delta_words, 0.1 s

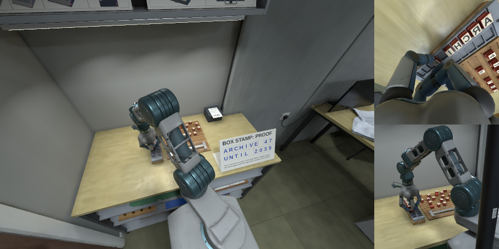R -219 695 491, 5 100 2, 96 -6 26, 21, tips 0 -20 157, -23 0 97, 0 20 158, 15 0 129. Base. Camera 753, 0 71 70, 100 0 0

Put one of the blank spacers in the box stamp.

R right 1 up 8 close 1t500500500i499500502m500500500r503500497 B500500500
